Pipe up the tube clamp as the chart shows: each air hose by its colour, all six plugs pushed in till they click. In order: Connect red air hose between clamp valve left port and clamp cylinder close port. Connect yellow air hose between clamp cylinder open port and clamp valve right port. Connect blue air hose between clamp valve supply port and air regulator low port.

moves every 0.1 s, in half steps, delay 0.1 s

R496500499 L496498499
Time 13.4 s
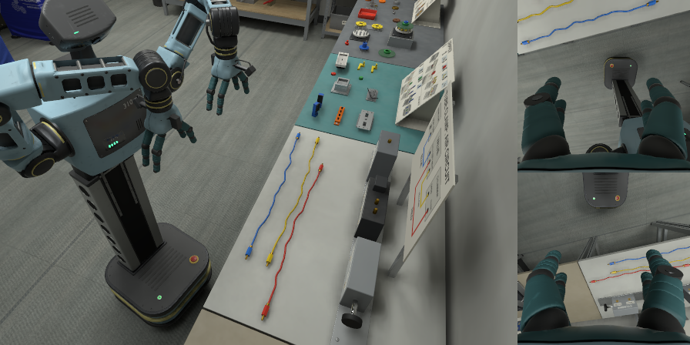C546 R447646410500600500555500584112t519434631i519566631m481566631r481434631e378587376 L480641463500600500445500416112t519566631i519434631m481434631r481566631e457596535

R496496499 L496496499
R496488499e502488500 L496488499e500488498
R498474500e502476500 L498474500e500474498
R498460502e502460500 L498460502e500460500
R498448502e502452500 L496448501e500450498
R496436501e500446500 L496436501e498444498
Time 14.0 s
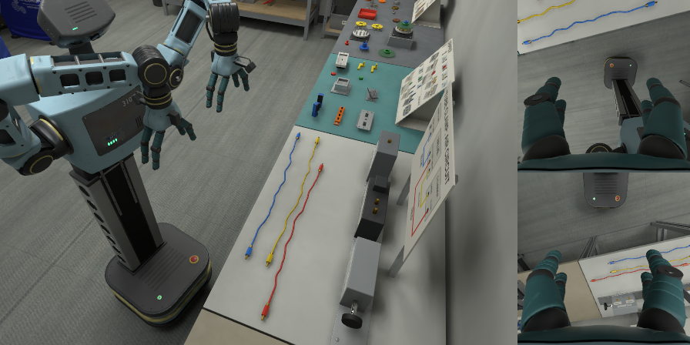C546 R447643410500600500555500584112t519434631i519566631m481566631r481434631e378583376 L480638463500600500445500416112t519566631i519434631m481434631r481566631e457593535

R496434499e500444500 L496434499e499442496
R496438499e500444500 L496436499e501444496
R496442499e500446500 L496442499e502444498
R498444500e502446500 L498444500e502446498
R498444500e502446500 L498444500e500444498
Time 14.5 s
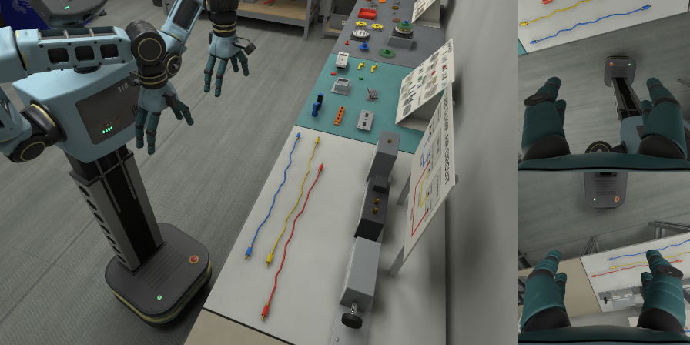C546 R447630410500600500555500584112t519434631i519566631m481566631r481434631e378572376 L480625463500600500445500416112t519566631i519434631m481434631r481566631e457581535

R498448500e502446500 L498446500e500446498
R496448499e500446500 L496446499e500446498
R496446499e500448500 L496446499e500446498
R496444499e500448498 L496446499e500446498
R496446499e502448498 L496446499e500446498
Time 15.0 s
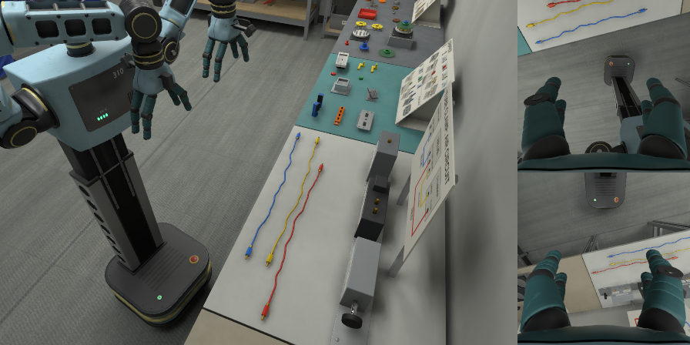C546 R447619410500600500555500584112t519434631i519566631m481566631r481434631e378561376 L480614463500600500445500416112t519566631i519434631m481434631r481566631e457570535

R496448499e502448498 L496448499e502446500
R496446501e502446500 L496446499e502446500
R496446501e502446500 L498444502e502446500
R496446501e502446500 L498446502e500446498
R496450499e502448500 L496450501e502446500
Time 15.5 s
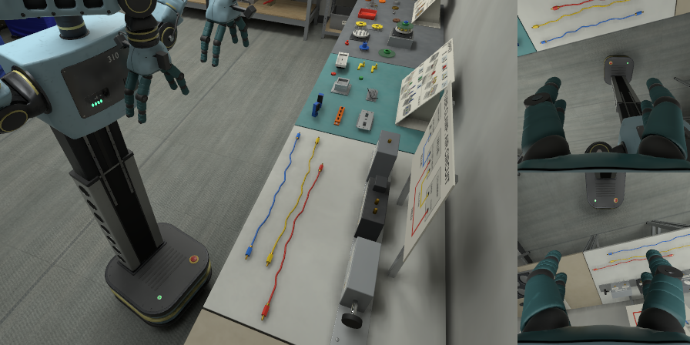C546 R447608410500600500555500584112t519434631i519566631m481566631r481434631e378550376 L480603463500600500445500416112t519566631i519434631m481434631r481566631e457559535

R498458500e502448498 L496458499e504448501
R498470500e502460498 L496470499e504462501
hold
R496494499
hold
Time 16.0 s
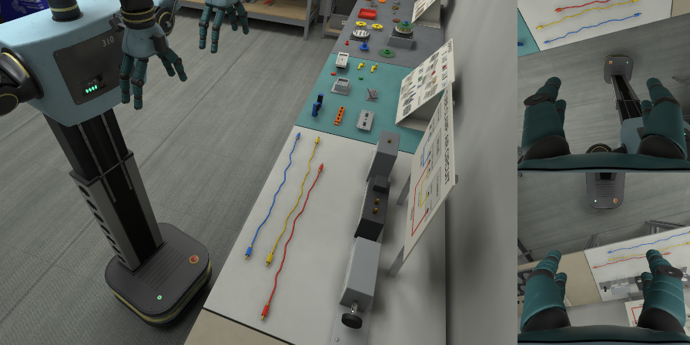C546 R447600410500600500555500584112t519434631i519566631m481566631r481434631e378540376 L480595463500600500445500416112t519566631i519434631m481434631r481566631e458550535

hold
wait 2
R497500506504498499500
R497504518513494498500
R497508538525490496500
R495510558540486495500
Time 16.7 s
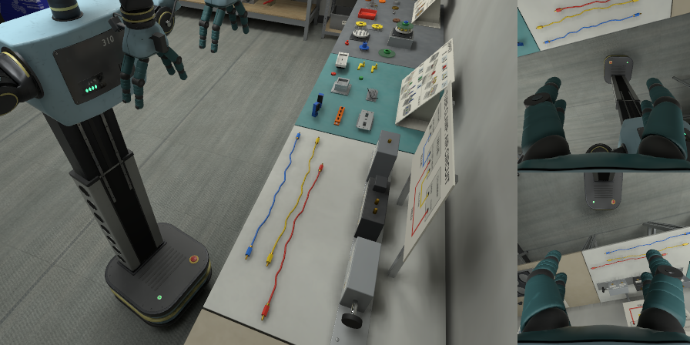C546 R447601412500600504553497584112t519434631i519566631m481566631r481434631e378540375 L480595463500600500445500416112t519566631i519434631m481434631r481566631e458550535

R494504578554482492500e504528454
R493494596570480486500e503536442
R490476608584480483500e500548431
R489452614596484477500e499560418
R492424608606492475500e496576412
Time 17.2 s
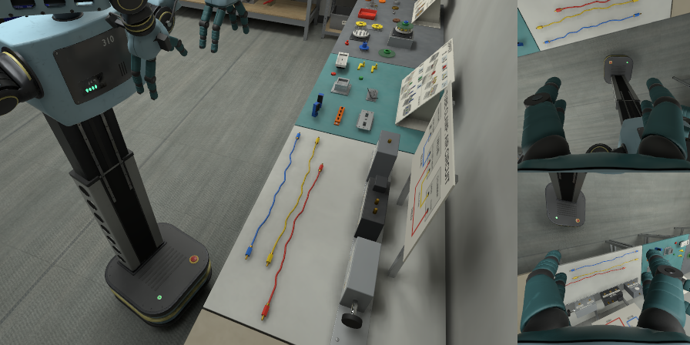C546 R446600431504589546541457580112t519434631i519566631m481566631r481434631e379546366 L480595463500600500445500416112t519566631i519434631m481434631r481566631e458550535

R500396591613502472500e495590408
R511376563617516471500e492604409
R527368529615528472500e493616413
R542378493608540479500e498624424
R555398463596544487500
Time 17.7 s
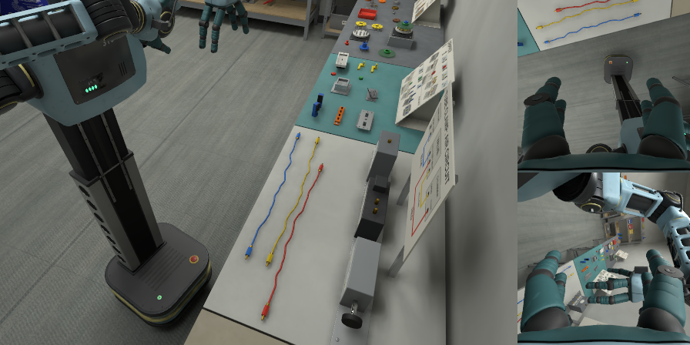C546 R449577448522529593529407522112t519434631i519566631m481566631r481434631e378563349 L480595463500600500445500416112t519566631i519434631m481434631r481566631e458550535

R565422443582548495500
R575446424573550501500
R582470407565554510500
R588498388560556517500
R587526368557560525500e498650491
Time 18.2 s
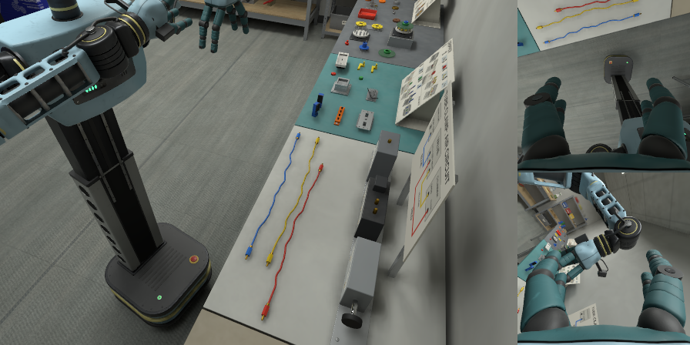C546 R465562435554480582525411461112t519434631i519566631m481566631r481434631e380588339 L480595463500600500445500416112t519566631i519434631m481434631r481566631e458550535

R582558350549564533500e487652502
R574594341543566542500e472650509
R558630336535564553500e458644519
R540662337529560562500e446636527
R515690342524556569500e433628534
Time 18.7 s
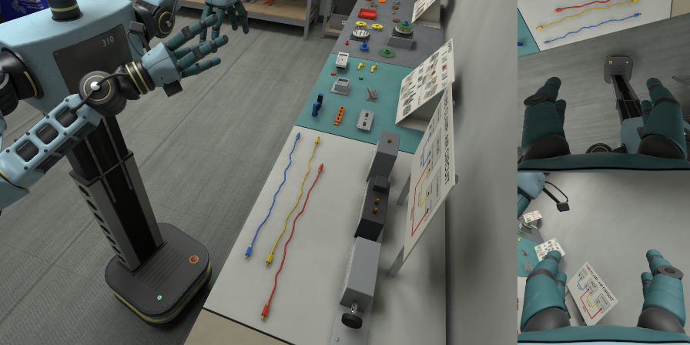C546 R482578403588480542521436426112t519434631i519566631m481566631r481434631e376616339 L480595463500600500445500416112t519566631i519434631m481434631r481566631e457550535

R488714353517550574500e423614541
R460728365510544579500e414600545
R432734372501536582500e407584550
R405734375491530582500e403568551
R380728376479522584500e401550551
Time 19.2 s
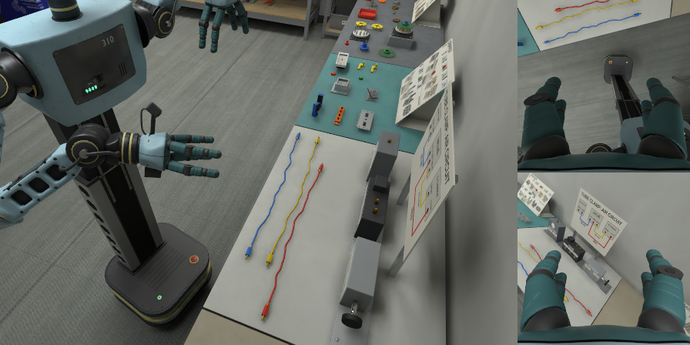C546 R477623372595528512524454414112t519434631i519566631m481566631r481434631e360638346 L480595463500600500445500416112t519566631i519434631m481434631r481566631e457550535

R357716380470512584500e402534547
R336698387468502584500e405518544
R319678400471494582500e409506540
R310656415475488581500e416496537
R309632433480482578500e423486533
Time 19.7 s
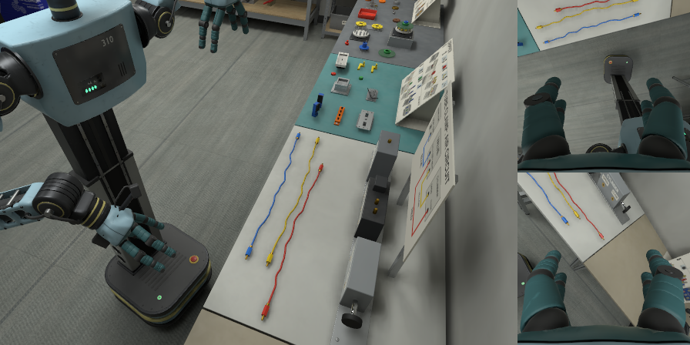C546 R446666348566575498546457422112t519434631i519566631m481566631r481434631e338645356 L480595463500600500445500416112t519566631i519434631m481434631r481566631e458550535

R312608447487478573500e432480526
R322584461492476566500e439476521
R336564474497476560500e448474517
R353546481499478553500e457474514
R372532487502480545500e464474510
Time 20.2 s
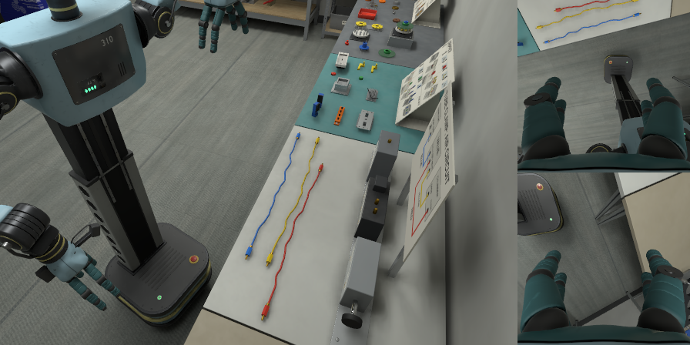C546 R409686338527596498573479435112t519434631i519566631m481566631r481434631e323642363 L480595463500600500445500416112t519566631i519434631m481434631r481566631e458550535

R392522492503482537500e470476507
R414514494504486531500e479480502
R435508498504488523500
R458504498
R478502500501496508500
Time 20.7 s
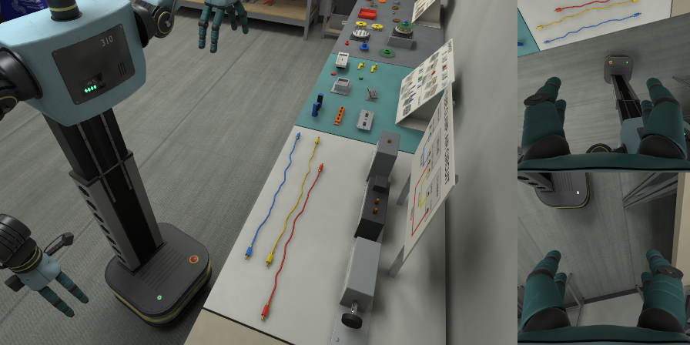C546 R389690337505600502583498444112t519434631i519566631m481566631r481434631e316637365 L480595463500600500445500416112t519566631i519434631m481434631r481566631e458550535

hold
hold
hold
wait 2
R497498504
R497496506
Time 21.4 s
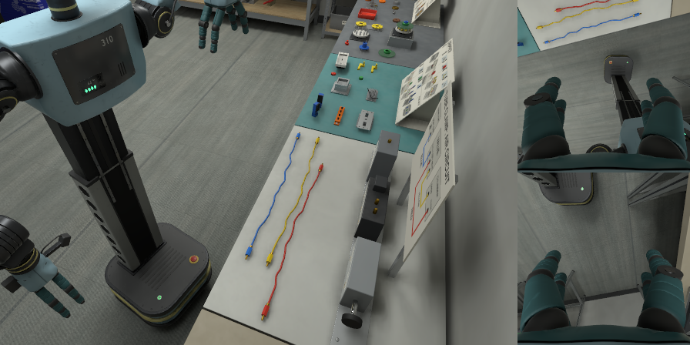C546 R387690336502600502583500444112t519434631i519566631m481566631r481434631e315636365 L480595463500600500445500416112t519566631i519434631m481434631r481566631e458550535

hold
hold
hold
hold
L496500499498500502500
L489504494490500508500
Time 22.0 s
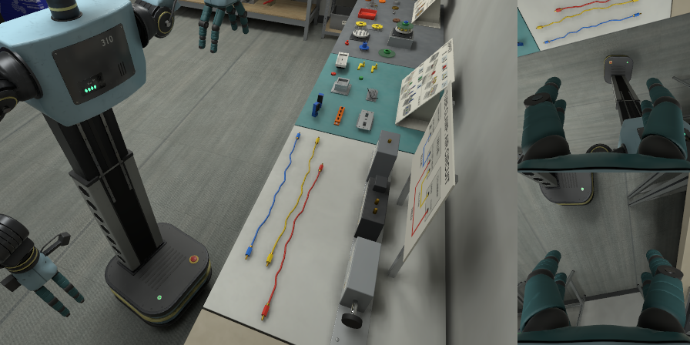C546 R387690337502600502583500444112t519434631i519566631m481566631r481434631e315636365 L480595462500600500445500416112t519566631i519434631m481434631r481566631e458550535

L477510482480500519500e504512511
L465514467466498530500e507518520
L452510451453496544500e509526526
L443498435437492558500e514538535
L439478422424484570500e519550542
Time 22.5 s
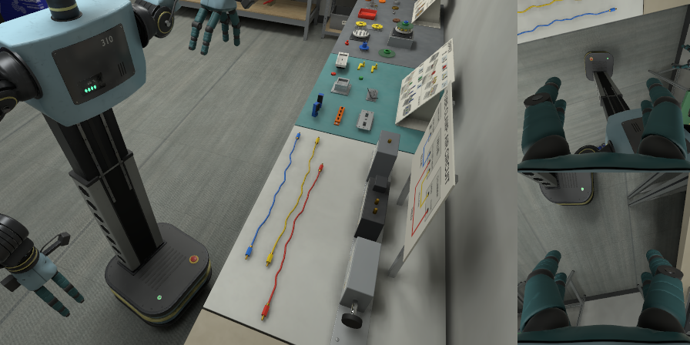C546 R387690337502600502583500444112t519434631i519566631m481566631r481434631e315636365 L474597455482596480449474418112t519566631i519434631m481434631r481566631e459552538

L449452411412472580500e520560546
L468422409406458591500e521572551
L504398413404444602500e523584551
L550386426406428613500e523596551
L605398446418414625500e524606549
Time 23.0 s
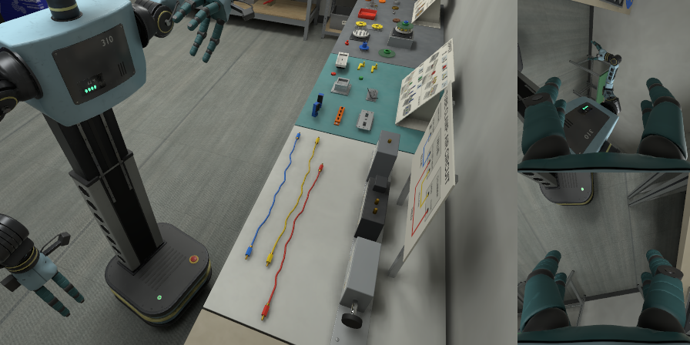C546 R387690337502600502583500444112t519434631i519566631m481566631r481434631e315636365 L466583435450543424502414450112t519566631i519434631m481434631r481566631e462564546

L652440469436404637500e520614546
L681508490461400649500e517622538
L677596502489406663500e515630531
R498500502 L641694505521420673500
L582778507549438678500e512638510
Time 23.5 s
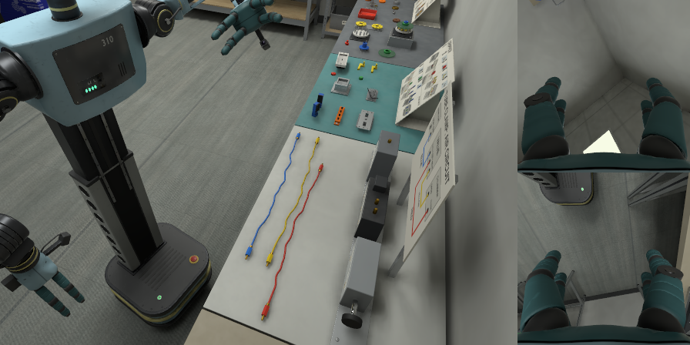C546 R387690337502600502583500444112t519434631i519566631m481566631r481434631e315636365 L499579430506484401590459512112t519566631i519434631m481434631r481566631e466585554

L533816520566450675500e506636499
L506808544567448667500e499626492
L505772574563434656500e490614490
L510734603558414641500e480606488
L506704625554400626500e472600489
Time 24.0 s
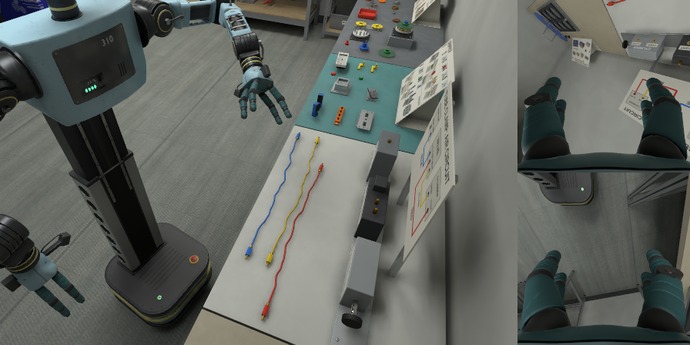C546 R387690337502600502583500444112t519434631i519566631m481566631r481434631e315636365 L509640437528550418564554554112t519566631i519434631m481434631r481566631e467611555

L493682637553390611500e466594488
L480658643553388597500e462586487
L468636643552390583500e460574487
L457612634550398570500e461562489
L451590623548406558500e463552489
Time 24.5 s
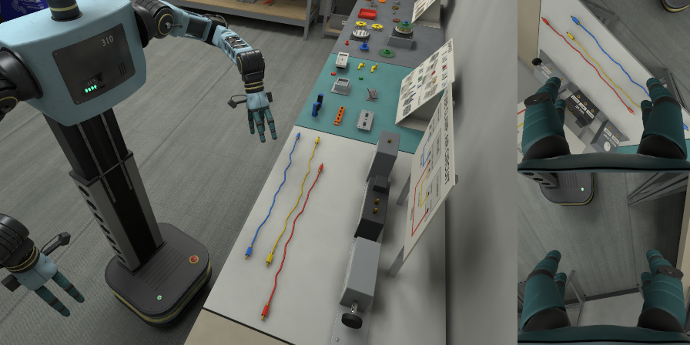C546 R387690337502600502583500444112t519434631i519566631m481566631r481434631e315636365 L505677465518591463465541584112t519566631i519434631m481434631r481566631e460630553

L452568607545420545500e469542490
L456548587539434533500e473534491
L463534567530452524500e481524492
L476518544522468514500e489516494
L487510524513482508500
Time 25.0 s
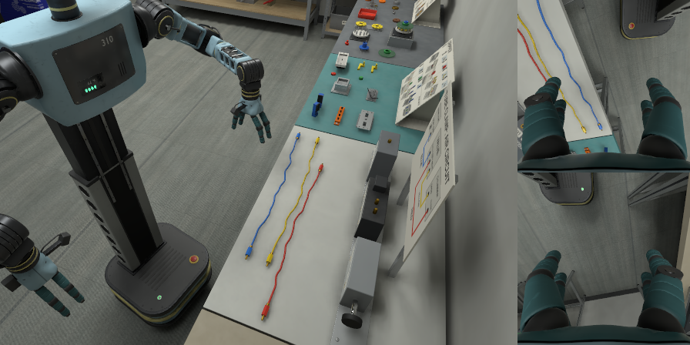C546 R387690337502600502583500444112t519434631i519566631m481566631r481434631e315636365 L496690485500600494420504560112t519566631i519434631m481434631r481566631e452639551

L496502511
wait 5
L498498502
hold
hold
hold
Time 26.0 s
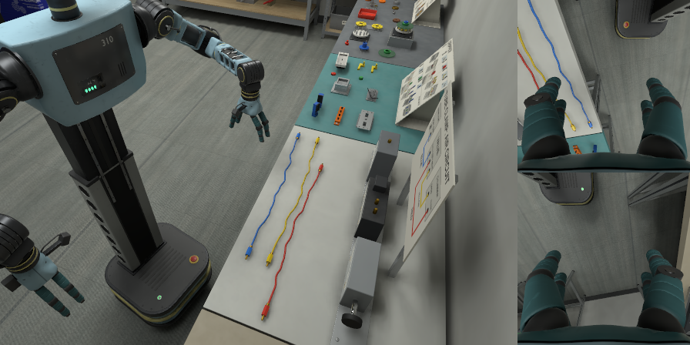C546 R387690337502600502583500444112t519434631i519566631m481566631r481434631e315636365 L495690487498600498417500556112t519566631i519434631m481434631r481566631e452640551

B501501500
B506504502
B514508505
L504502503 B523514509
B531519511
B538524514
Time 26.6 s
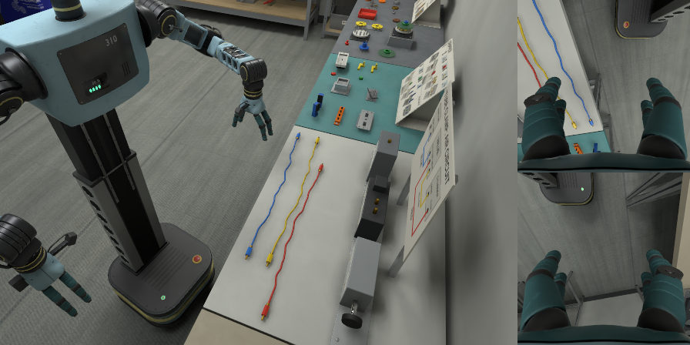C546 R393690337502600502584499445112t519434631i519566631m481566631r481434631e322636364 L499689489499600497416500555112t519566631i519434631m481434631r481566631e456640552

B545529516
B550533519
B555535520
B558537522
B560539522
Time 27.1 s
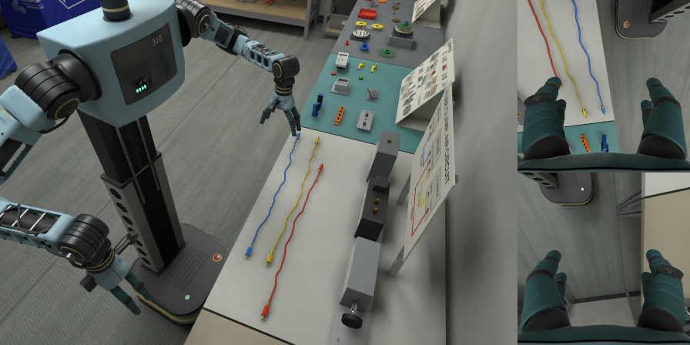C546 R429690338502600502587500451112t519434631i519566631m481566631r481434631e356636361 L526690496498600497413500550112t519566631i519434631m481434631r481566631e478640556

B561540523
B561539522
B560538522
B557536521
B553534520
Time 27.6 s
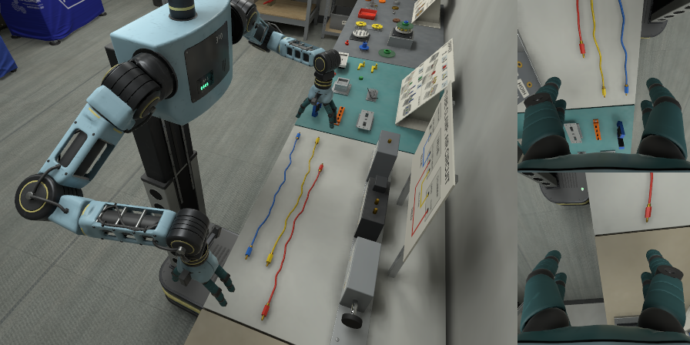C546 R476690343501600503591500458112t519434631i519566631m481566631r481434631e401636360 L560690508498600497410500543112t519566631i519434631m481434631r481566631e508640565

B548531518
B543527516
B536522513
B528518510
B520513507
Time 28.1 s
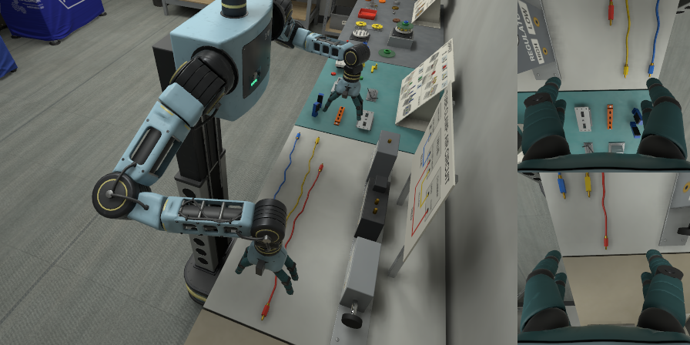C546 R512690350501600502593500463112t519434631i519566631m481566631r481434631e435636362 L585691520498600497407500537112t519566631i519434631m481434631r481566631e529640572

B511507504
hold
hold
hold
hold
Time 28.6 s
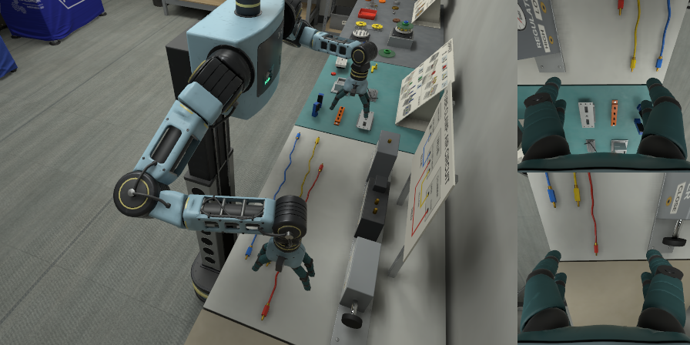C546 R519690351501600503594500465112t519434631i519566631m481566631r481434631e443636363 L591690522499600497407500536112t519566631i519434631m481434631r481566631e534640575

hold
hold
hold
hold
hold
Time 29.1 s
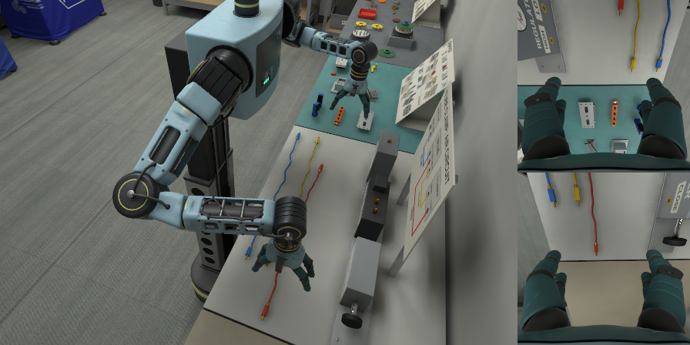C546 R520690351501600503594500465112t519434631i519566631m481566631r481434631e443636363 L591690522498600497407500536112t519566631i519434631m481434631r481566631e534640574

R496502501t500511500i500489500m500489500r500511500 L492502497t500489500i500511500m500511500r500489500
R496508501t500512500i500488500m500488500r500512500 L490506490t500488500i500512500m500512500r500488500
R491516502t500511500i500489500m500489500r500511500 L482514478t500489500i500511500m500511500r500489500
R485526503t500511499i500490499m500490499r500510499 L469520468t500489499i500510499m500510499r500490499
R479536504t500511500i500489500m500489500r500511500 L456530453t500489500i500511500m500511500r500489500
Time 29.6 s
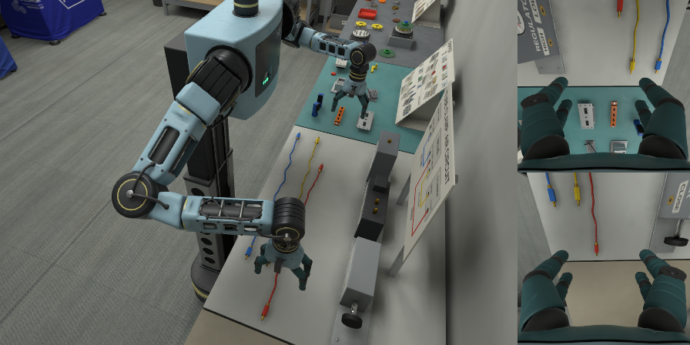C546 R519691351501600503594500465094t519445631i519555632m481555632r481445631e443637363 L589691521499600497407500536094t519555631i519444631m481444631r481555631e534641574

R473544503t500511500i500489500m500489500r500511500 L445536443t500489500i500511500m500511500r500489500
R471550505t500512500i500488500m500488500r500512500 L439542434t500488500i500512500m500512500r500488500
R471552505t500512500i500489500m500489500r500511500 L437544432t500488500i500511500m500511500r500489500
R475554506t500512500i500489500m500489500r500511500 L437544432t500488500i500511500m500511500r500489500
R475554504t500512500i500488500m500488500r500512500 L439544432t500488500i500512500m500512500r500488500
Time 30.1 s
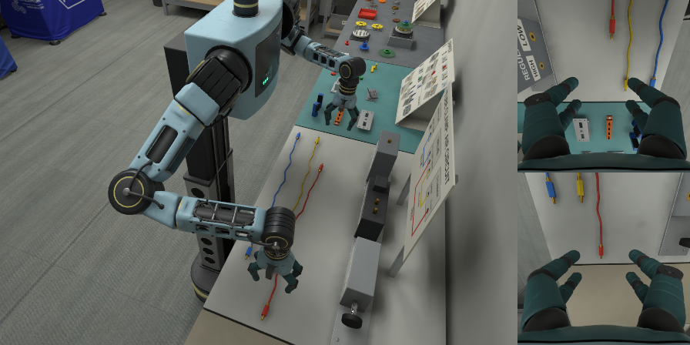C546 R514700352501600503594500465062t519462631i519540631m481540631r481460631e439638367 L579699509499600498407500536062t519538631i519460631m481460631r481540631e532646570

R479556504500502500500t500512500i500488500m500488500r500512500 L439546432t500488500i500512500m500512500r500488500
R481556503t500505500i500488500m500488500r500512500 L441548432t500495500i500512500m500512500r500488500
R490556500t500505500i500494500m500494500r500505500 L446552431t500495500i500505500m500505500r500494500
R496556497t500504500i500494500m500494500r500506500 L451556434t500496500i500506500m500506500r500494500
R505552497t500504499i500495499m500495499r500505499 L464558441t500496499i500505499m500505499r500495499
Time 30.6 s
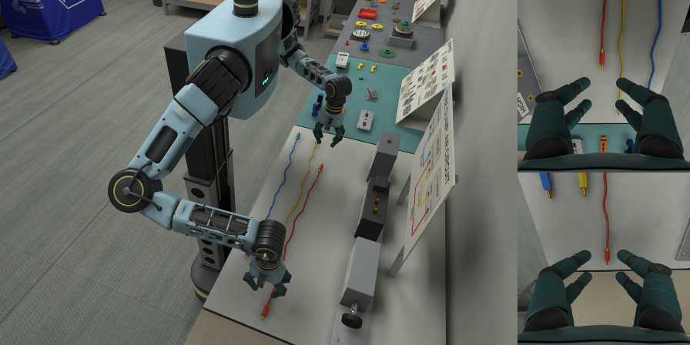C546 R510712352501600503593500464033t519476631i519525631m481525631r481475631e438640370 L567709495499600498407500536034t519524631i519475631m481475631r481525631e529655562

R509546496t500511497i500484495m500484495r500516495 L479558449t500490497i500516495m500516495r500484495
R511536498t500503499i500495498m500495498r500505498 L491552462t500496499i500505498m500505498r500494498
R509528498t500498501i500501501m500501501r500499501 L499544473t500501501i500499501m500499501r500501501
R506518499i500506502m500506502 L501532484r500506502
R504512501 L502520490t500504501
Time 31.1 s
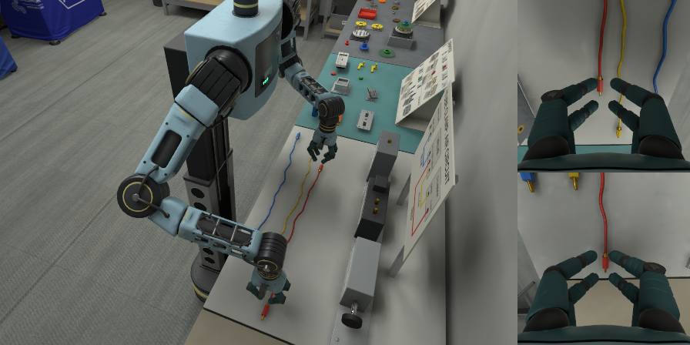C546 R512722351501600503593500464017t519483630i519516629m481516629r481484629e442643370 L563721484498600498407499536017t519517630i519483629m481483629r481516629e527661553

Rt500499500 L501510496
Rr500499500
hold
L498500502500500498500
hold
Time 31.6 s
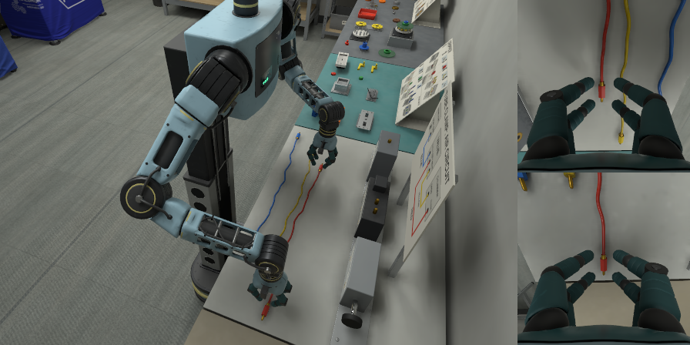C546 R513723351501600503593500464025t519479631i519520631m481520631r481479631e442644370 L563723483499600497407500536025t519521631i519479631m481479631r481520631e527661551

hold
hold
R498514502 L502514500
R498530502 L502530500
R498544502 L504546499498500502500
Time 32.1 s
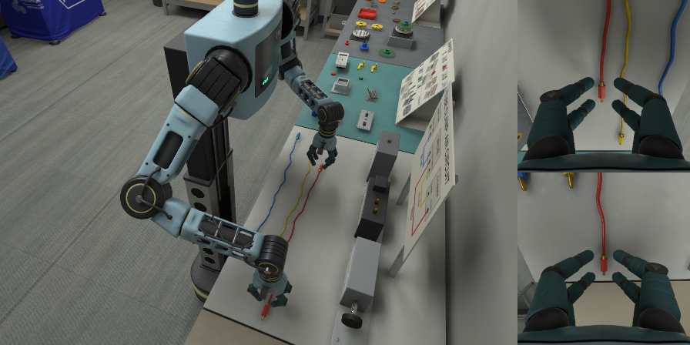C546 R512724351501600503593500464025t519479631i519520631m481520631r481479631e442644370 L563724482499600498407500536026t519521631i519479631m481479631r481520631e527661551

R500550502 L502552498
R500548502 L502550500
R498542502 L500542502
R497530504 L500530502
R498518502 L498520502
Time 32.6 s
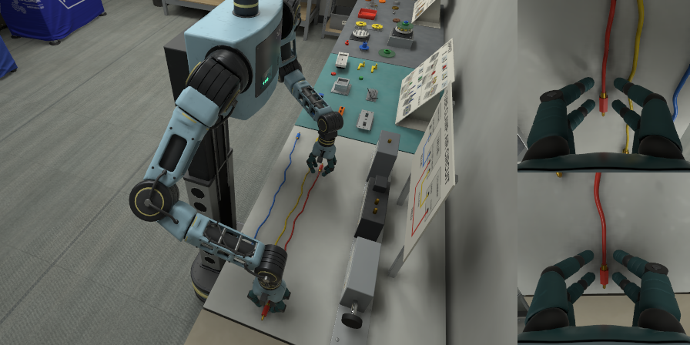C546 R512734351501600503593500464025t519479631i519520631m481520631r481479631e446648372 L564734482498600497407500536026t519521631i519479631m481479631r481520631e527663548

hold
hold
R500500502
L500500502
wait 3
Rt500505500i500496500m500496500r500505500 Lt500495500i500506500m500506500r500496500
hold
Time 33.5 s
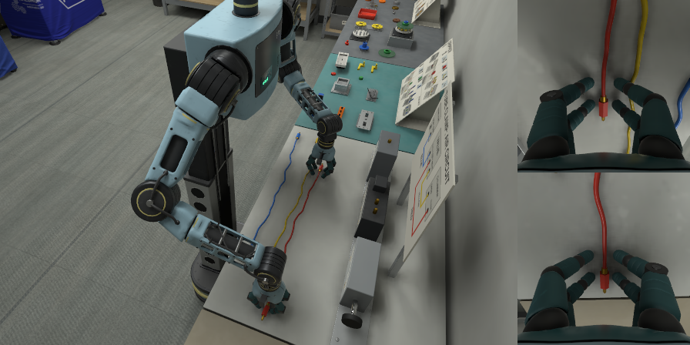C546 R512736351501600503593500464025t519479631i519520631m481520631r481479631e446649373 L564736482499600497407500536025t519521631i519479631m481479631r481520631e527663548

Ri500496500m500496500r500505500 Lt500495500r500496500
Rt500505500i500496500m500496500r500505500 Lt500495500i500506500m500506500r500496500
Rt500505500i500496500m500496500r500505500 Lt500495500i500506500m500506500r500496500
Ri500496500m500496500r500505500 Lt500495500i500506500m500506500r500496500
Rt500505500i500496500m500501500r500501500 Lt500495500i500506499m500501499r500501500
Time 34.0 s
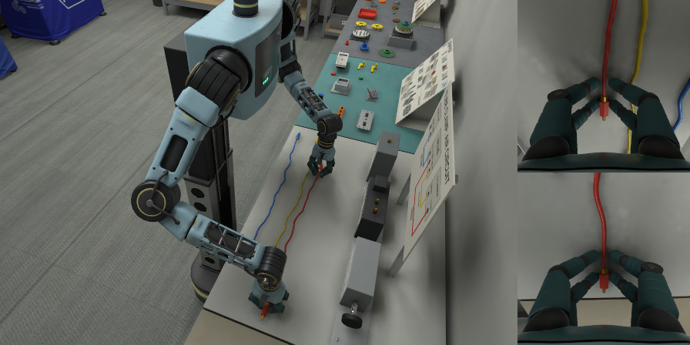C546 R512736351501600503593500464011t519487631i519515631m481515631r481485631e446649373 L564736482499600497407500536008t519513631i519488631m481486632r481515631e527663548

Rt500505500i500496500m500501500 Lt500495500i500506500r500501500
Rt500505500i500496500 Lt500495500i500506500
Rt500505500i500496500 Lt500494500
Rt500505500i500495500 Lt500493499i500507499
Rt500506500 Lt500493496i500511495m500508497r500492497
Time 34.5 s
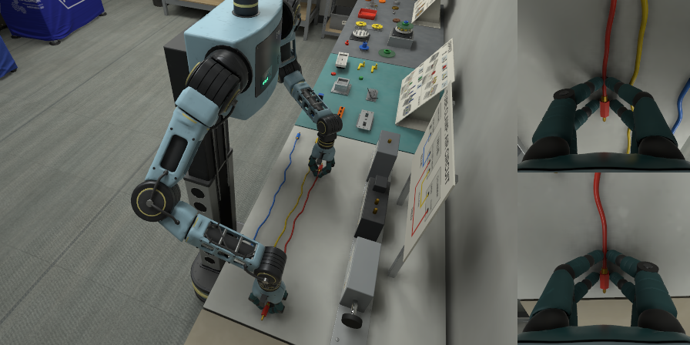C546 R512736351501600503593500464003t519493632i519511631m481516631r481486631e446649373 L564736482499600497407500536001t519509633i519492633m481486631r481517631e527663548

Rt500507499i500493499 Lt500481490i500528484m500525488r500474488
Rt500504498i500496498m500498499r500502499 Lt500472481i500541468m500538475r500461475
Rt500515492i500479490m500481492r500519492 Lt500468478i500543463m500540470r500459470
Rt500525484i500464477m500466481r500534480 Li500543464r500459471
Rt500532477i500456465m500458470r500541469 Lm500539471
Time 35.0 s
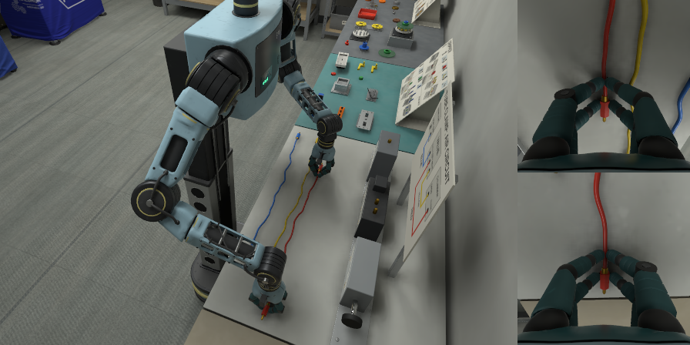C546 R512736351501600503593500464001t519494632i519511632m481515631r481488631e446649373 L564736482499600497407500536000t519509632i519494632m481489630r481514631e527663548

Rm500459471r500540470
hold
Ri500458466
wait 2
R500494502 L500494502
R500486502500498502500 L500486502500502500500
R502472502500488502500t500531478 L500468500500514500500
R506460501500470500500 L505456493500532500500
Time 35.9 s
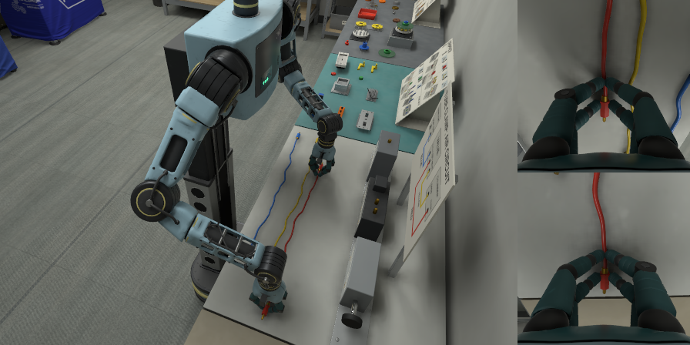C546 R512735351501600503593500464000t519494632i519510632m481514630r481489630e446649373 L564735482498600497407500537000t519509632i519494632m481489630r481514631e527663548

R524452502500436500500 L517448473500564500500
R544448504502406500500 L531448451500592500500
R563454510502384502500 L535456431500614502500
R573462513502376502500 L534466417500622502500
R577472524502374502500 L525476409500624502500t500469479
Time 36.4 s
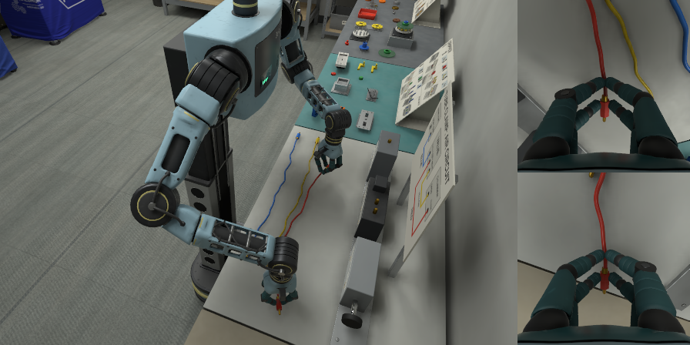C546 R520726352499600503598501519000t519494632i519510632m481514630r481489630e449643364 L568725474497600498440500580000t519507631i519494632m481489630r481514631e537662545

R573478536504374501500 L513480405500622502500i500541465
R567482547504382501500 L502484403498614502500
R563484554502396500500 L495486404498602502500
R563488558502422500500 L491490403498578502500
R563494558502446500500 L493494403498554500500
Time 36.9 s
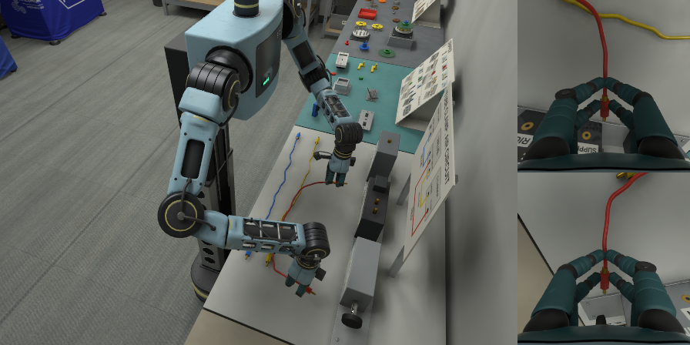C546 R535722360495600502551501586000t519494632i519509632m481514630r481489630e463644359 L570722453495600501518499598000t519507631i519495632m481489630r481514631e552660528

R560504548500470500500 L498502412500530500500
R553514534500486498500 L503508425
R542520516 L513518452
R531522506 L517522473
R521516498 L518520489
